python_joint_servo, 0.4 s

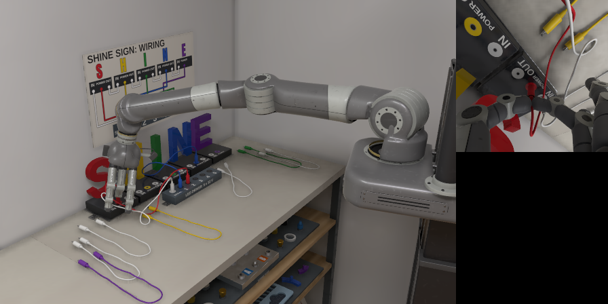R joints 19 90 76 41 128 -80 100, 865 56 66, 19 15 -97, -55 84 3, 0, tips 0 -13 158, 30 96 176, 0 10 160, -30 96 176. Torso joints 873. Base. Camera 57 1248 804, 31 -86 -40, -94 -34 -1
arm.servo_j([0.333, 1.572, 1.325, 0.718, 2.234, -1.399, 1.744])
arm.gripper.move(0.000)
arm.move_thumb(0.000, -0.013, 0.158)
arm.move_index(0.030, 0.096, 0.176)
arm.move_middle(0.000, 0.010, 0.160)
arm.move_ring(-0.030, 0.096, 0.176)
torso.move(0.873)
base.move(0.000, 0.000, 0.000)

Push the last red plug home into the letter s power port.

arm.servo_j([0.333, 1.574, 1.322, 0.720, 2.238, -1.401, 1.744])
arm.gripper.move(0.007)
arm.move_thumb(0.000, -0.023, 0.158)
arm.move_index(0.030, 0.118, 0.163)
arm.move_middle(0.000, 0.019, 0.159)
arm.move_ring(-0.030, 0.118, 0.161)
